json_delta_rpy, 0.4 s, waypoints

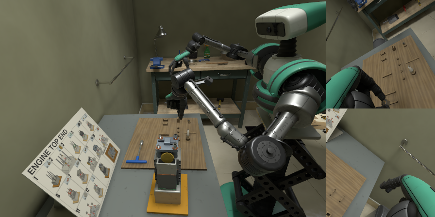R 508 -245 321, 0 1 -100, 98 17 1, 96, tips 15 -13 123, 23 104 125, 6 106 125, -10 40 66, -22 39 59. L 452 178 255, -2 2 -100, -39 92 2, 1, tips 15 -35 124, 16 -59 125, 7 -44 65, -10 -42 57, -22 -41 52. Base. Camera 355 891 646, 21 -87 -44, -98 -21 -4

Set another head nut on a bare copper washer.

{"right": {"position": {"x": 0.0, "y": 0.1, "z": 0.0}, "thumb": {"thumb_x": 0.1, "thumb_y": 0.4, "thumb_z": 0.2}, "index": {"index_x": 0.0, "index_y": 1.4, "index_z": -0.2}, "ring": {"ring_x": -0.1, "ring_y": 0.1, "ring_z": 0.0}, "little": {"little_x": 0.8, "little_y": -0.2, "little_z": -0.7}}, "left": {"position": {"x": 26.6, "y": 86.0, "z": 12.5}, "rotation": {"roll": 0.7, "pitch": 0.0, "yaw": 26.0}, "grip": 0.00, "thumb": {"thumb_x": 0.8, "thumb_y": -7.2, "thumb_z": -2.0}, "index": {"index_x": 0.8, "index_y": 6.4, "index_z": -2.5}, "middle": {"middle_x": -0.1, "middle_y": 0.2, "middle_z": 0.2}, "ring": {"ring_x": -0.2, "ring_y": -0.2, "ring_z": -0.1}, "little": {"little_x": 0.8, "little_y": 0.9, "little_z": 0.5}}, "base": {"forward": -0.1, "left": -0.1, "turn_left": 0.0}}
